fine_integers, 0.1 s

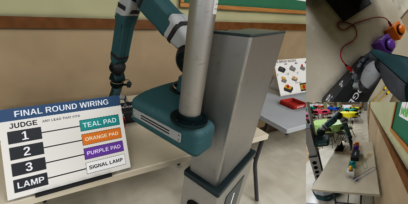R 485 -26 108, -8 -57 -82, 32 76 -57, 11, tips 18 29 107, 17 66 107, 6 44 74. Base. Camera -287 526 583, 64 -65 -41, -70 -71 4
48524,-2581,10788,5125,29244,-9454,1130,1750,2855,10662,1744,6583,10721,646,4387,7376,0,0,0

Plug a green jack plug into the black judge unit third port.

52416,-3910,12839,9496,28886,-8948,1130,1812,2880,10650,1726,6573,10712,646,4352,7321,0,0,-2
